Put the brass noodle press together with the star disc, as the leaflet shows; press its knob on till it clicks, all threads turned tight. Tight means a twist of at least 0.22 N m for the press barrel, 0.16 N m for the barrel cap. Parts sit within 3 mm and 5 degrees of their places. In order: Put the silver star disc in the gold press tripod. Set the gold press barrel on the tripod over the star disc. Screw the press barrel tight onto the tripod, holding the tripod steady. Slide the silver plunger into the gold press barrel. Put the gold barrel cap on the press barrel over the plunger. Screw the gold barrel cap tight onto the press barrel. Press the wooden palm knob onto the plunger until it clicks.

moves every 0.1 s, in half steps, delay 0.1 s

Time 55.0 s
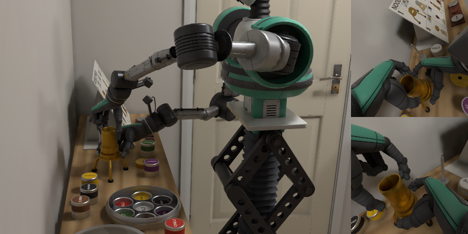C518 R452641602456557431417504556080t515499624i524593625m506596625r490540563l478539557e552624683 L451624598500600501568500426064t516492625i524414626m506413625r490461563l479461557e515542519

R515480525t500512500i500488500m500488500 L500468498500498500500i500491500r500500502
R524468541t500511500i500488500m500488500 L500456496506492498500t500506500r500500502
R531460550500504500500t500511500i500488500m500488500 L504456494512484497500m500498500r500499501l500500501
R529456552502512498500t500510500i500488500m500488500 L507470486518476495500r500499501
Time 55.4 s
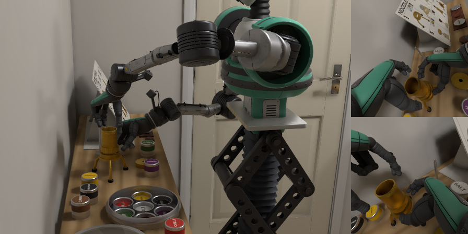C518 R456636608456557431417504556052t515513625i524578625m506581625r490540566l479539560e555624688 L451617598501600503570502429081t515501625i524406626m506405625r490461565l479461559e516540518

R515458547502520498500t500509500i500488500m500488500e518502507 L511486475524470495500e532496466
R494462542504528498500t500509500i500495500m500488500e505508482 L510498469526468495500e534504462
R480468537506534498500t500510500i500495500m500494500e494510460 L512502469526468495500
R470468538506538496500t500504500i500497500m500496500e481508453 L512504471526468495500
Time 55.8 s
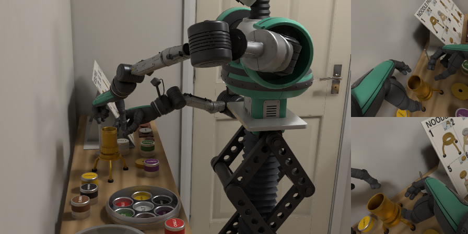C518 R457628618447559439427504568027t515524625i524566626m506566626r490540566l479539560e559624690 L453614594502598520583509446082t515502625i524405626m506405625r490460566l479461560e522540511

R468470538504538496500t500504500e462504462 L512508473524468495500
R466470536504538496500t500507498i499496499m500495498r500500499l500500499e446502473 L512510473524468495500
R466472536506538496500t500502500i500499500m500499500r500499500l500501500e437498478 L513510475526470495500
R464472534506538496500r500499500e433492478 L512510473526470495500
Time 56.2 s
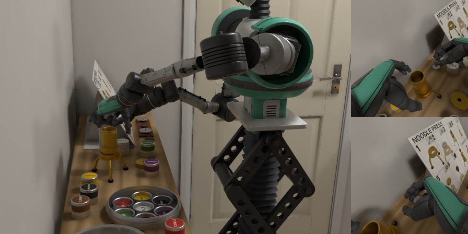C518 R450622627435562457448503585015t515532624i523562625m506562625r490540566l479539559e552625682 L456616588499593536594514468082t515502625i524405626m506405625r490460566l479461560e530545503

R462476534506536496500r500500501e431488480 L512512473526468495500
R460478534506536498500i500501500r500501500e437486478 L513512475526468497500
R464484534504534498500l500499500e448488471 L515516477526468497500
R470490528504530498500 L513516477524468495500
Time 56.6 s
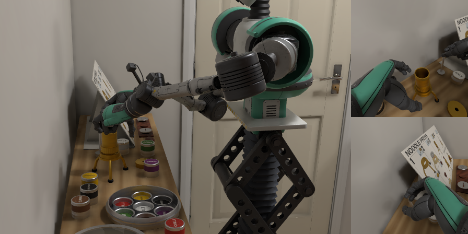C518 R442618635427565478471501596018t515530625i524563625m506563626r490540566l479540560e539623678 L458618584491585552599515492082t515502625i524405626m506405625r490460566l479461560e539555497

R477500521504524496500 L513518477526468495500
R489508511502516498500 L513518479526468495500
R496510502 L511522481526468495500
R500506500500502500500 L509524487526468495500
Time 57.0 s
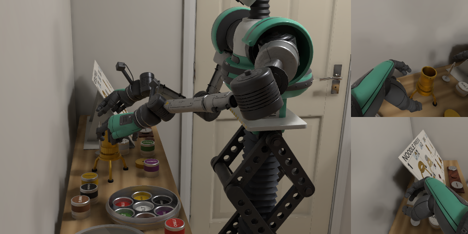C518 R438618639426567490486500599018t515530625i524563625m506563626r490540566l479539560e533621673 L460622579481576563598510517082t515502625i524405626m506405625r490460566l479461560e548563494

L508526494526468497500
L504528498524468495500
L500526504524472495500
L498522508522476497500
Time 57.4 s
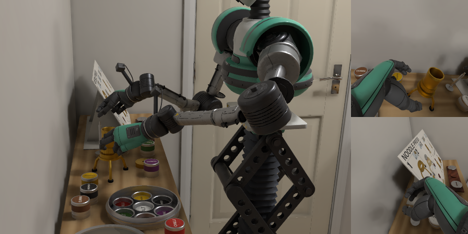C518 R438619639426567490486500599018t515530625i524563625m506563626r490540566l479539560e533621672 L461627578469565569592502539082t515502625i524405626m506405625r490460566l479461560e553571494

L498518508516480497500
L498512506510486497500
L498506504506492500500
Le494498500
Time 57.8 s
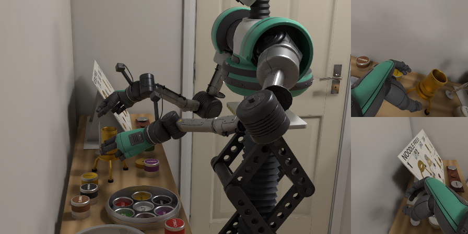C518 R438619639426567490486500599018t515530625i524563625m506563626r490540566l479539560e533621672 L461630579461558571587496550082t515502625i524405626m506405625r490460566l479461560e553577496

hold
L500498500
hold
R500506500 L498502504
R498518500500502500500 L493508512
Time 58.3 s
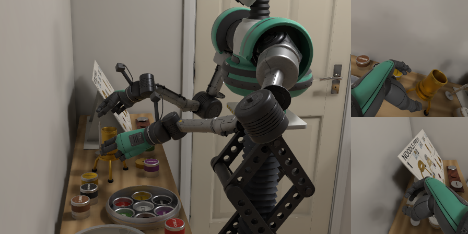C518 R438619639426567490486500599018t515530625i524563625m506563626r490540566l479539560e533622672 L460630580461558571586496551082t515502625i524405626m506405625r490460566l479461560e552577496

R498534502 L487518525
R498544502 L480526539
R498546502 L475532548
R500540500 L473534552500500498500
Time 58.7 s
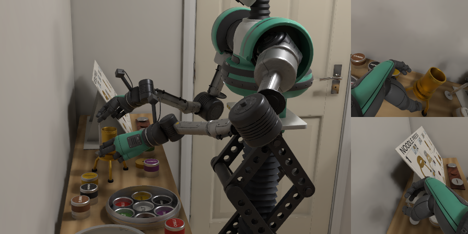C518 R438625639426567490487500599018t515530625i524563625m506563626r490540566l479539560e535622673 L458633584461558571586496551082t515502625i524405626m506405625r490460566l479461560e548581499

R502530500t500506500i500495500m500494500 L475534548
R502518500e502498508 L480528539
R500508500t500506500i500494500m500494500 L486520527t500496500i500504500m500505500
Rt500506500i500494500m500494500 L491512517
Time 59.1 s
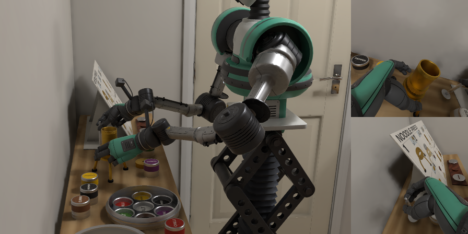C518 R438631639426567490487500599010t515534625i524560626m506559626r490540566l479539560e537623673 L453640594461558572586495550082t515502625i524405626m506405625r490460566l479461560e541588507

R500502500500498500500t500504500i500494500m500499500 L497508510t500496500m500505500
Rt500500499m500500499 Lt500496500i500504500m500505500
R500502500500498500500t500507498i499498499m500496498 Lm500501500
R500500500500498500500t501511496i498496498m499493497r500500497l501501498 L500500500t499496500i500504500m500500499
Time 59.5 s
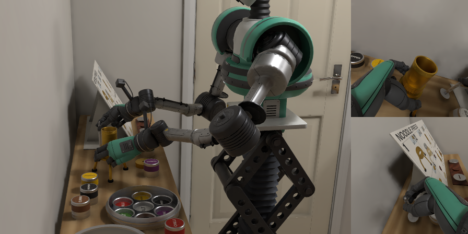C518 R438632639426567490486500599005t515536625i524555626m507557626r490540566l479539560e537622674 L452642596461558571586495551072t516497625i524410626m506409625r490460566l479461560e539590509

Ri499497498 Lt499497500i500504500m500499500
R500496502500498500500i499496498r500500497l501500497 Lt500497500i500504500
R500492502500494500500m500495498r500500497l500500497 Lt500497500i500499500
R500486502500492500500r500500497e493498520 Lt500497500
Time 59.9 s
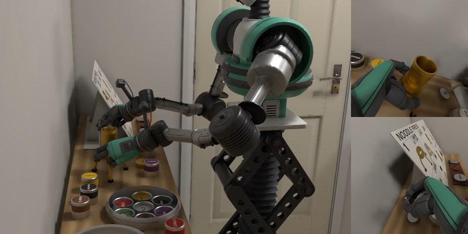C518 R438632639426567489485500599004t515537624i524555625m506556626r490540563l479539558e537623675 L452642596461558571586495551067t515493625i524414626m506408625r490460566l479461560e539590509

R500478502500486500500r500500497l500500498e492496531 Lt500497500
R498470502500478500500i499495498r500500497l501501498e496494538 Lt500497500
R500470502500478500500t501511496m500494497l501501498 Lt500499500m500501500
R500482502t501512496i499494498m500493497r500501497l500501498 L500500500500498500500t500495500i499502500m500503500r500500499l500500499
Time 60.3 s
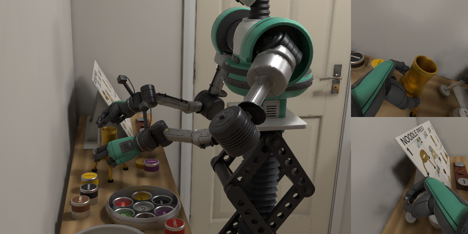C518 R438627639428567480473500596003t515537624i524555625m506556626r490540559l479540554e536622682 L452642596461558571586495551065t515490625i524413626m506408625r490460566l479461560e539590509

R500494500500496500500l500500498 L500500500t500491500i499504500m500505500r500500497l501500497
R500498500l500501498 Lt500490499i499505500m500506499
Rr499501499l500501499 Lt500490499i500506500m500507499r500500497l501499497
R502492500500496502500 Lt500490499r500500497l501500497
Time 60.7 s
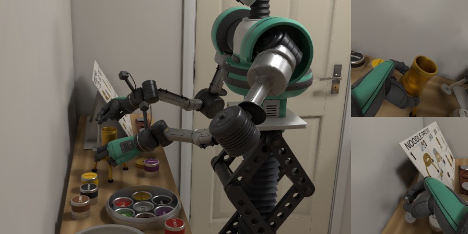C518 R438626639429567478470500595003t515537624i524555625m507556626r491541557l479541552e536622683 L452642596461558571586495551062t515488625i524414626m506410625r490460563l479461557e539590509

R504478496500486500500 Lt500489499m500507500r500500497l500500498
R505458488502474500500r500502499 Lr500500497l500500498
R510434471502466500500 Lr500499497l500500498
R516416457504462498500e473488514
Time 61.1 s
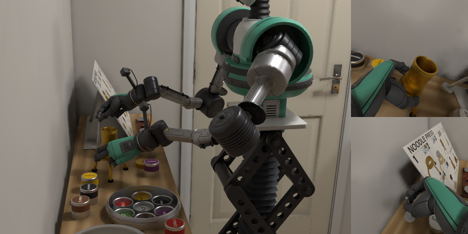C518 R438622638432567472461499592003t515537624i524555625m507556626r490542556l478542551e536621685 L451642596461558571586495551061t516488625i524415626m506410625r490460560l479460554e539590509

R519408447504460498500e462486504 Lr499499498l500499498
R519408443504458498500e458484494
R521410439502458498500e455484485
R520410437502460500500e451480477 Lr500499499l500499499
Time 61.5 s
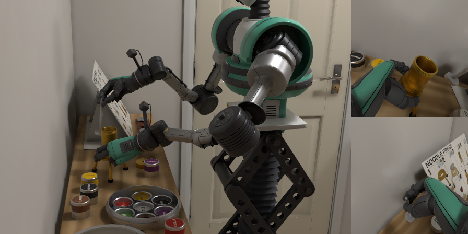C518 R442605627443569456437498578003t515537624i524555625m507556626r490543556l478542551e530618686 L451642596461558571586495551061t516488625i524415626m506410625r490459557l479460552e539590509

R522414435502460500500e448478469
R524422429502458498500e450476463
R528436422502458498500e452474463
R524466429502460498500e465476486
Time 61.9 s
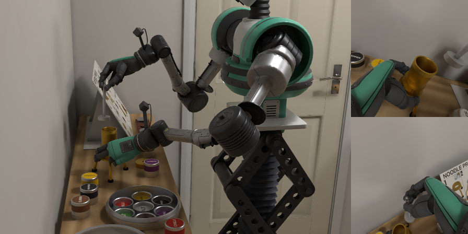C518 R447588613458571443418497557003t515537624i524555625m507556626r490543556l478542551e519614680 L451642596461558571586495551061t516488625i524415626m506410625r490458556l478459551e539591509

R515514453502460500500e497494520
R505544480502462500500
R500546498502468498500
R498526502500476498500
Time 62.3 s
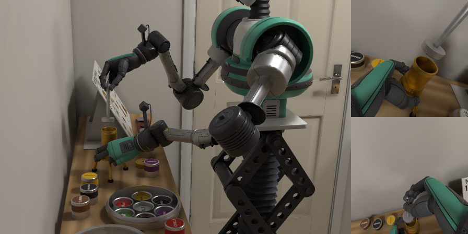C518 R451588602476572435405497531003t515537624i524555625m507556626r490543556l478542551e517612681 L451642596461558571586495551061t516488625i524415626m506411625r490458556l478459551e539590509

R498510502500488500500
R500504500
hold
hold
